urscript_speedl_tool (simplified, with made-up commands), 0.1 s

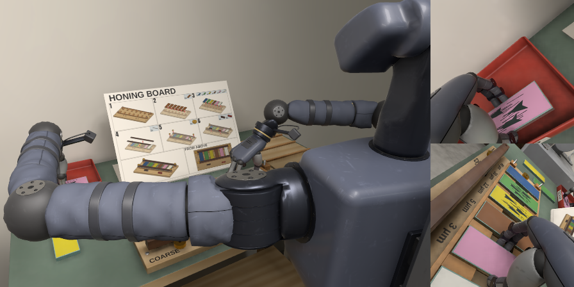R 92 476 778, -1 100 1, -87 -1 -49, 45, tips 14 17 124, 23 76 125, 6 76 125, -10 43 56, -22 42 51. L -450 491 781, -2 100 -1, 50 0 -87, 45, tips 15 -17 124, 24 -77 125, 6 -77 125, -10 -43 56, -22 -41 51. Base. Camera 496, 0 41 91, 100 -1 0

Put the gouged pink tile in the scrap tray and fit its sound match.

right: speedl(in_tool([0.000, 0.000, 0.000, 0.00, 0.00, 0.00]), a=5)
right: rq_move(175)
right: set_thumb([0.000, 0.000, 0.000])
right: set_index([0.000, 0.000, 0.000])
right: set_middle([0.000, 0.000, 0.000])
right: set_ring([0.000, 0.000, 0.000])
right: set_little([0.000, 0.000, 0.000])
left: speedl(in_tool([0.001, 0.003, 0.007, 0.00, 0.00, 0.00]), a=5)
left: rq_move(176)
left: set_thumb([0.000, 0.000, 0.000])
left: set_index([0.000, 0.000, 0.000])
left: set_middle([0.000, 0.000, 0.000])
left: set_ring([0.000, 0.000, 0.000])
left: set_little([0.000, 0.000, 0.000])
set_base([0.000, 0.000, 0.00])
